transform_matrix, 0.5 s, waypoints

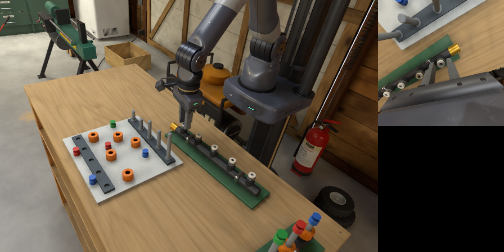R 487 61 74, -1 0 -100, -18 -98 0, 30. Base. Camera 928 588 577, -53 -60 -60, -79 60 10
matrix: 0.983 -0.181 -0.010 0.487 -0.181 -0.983 -0.002 0.061 -0.009 0.003 -1.000 0.074; gripper: 0.030
base: 0.000 0.000 0.000

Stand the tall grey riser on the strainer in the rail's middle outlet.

matrix: 0.989 -0.149 -0.008 0.506 -0.149 -0.989 0.002 0.072 -0.008 -0.001 -1.000 0.117; gripper: 0.026
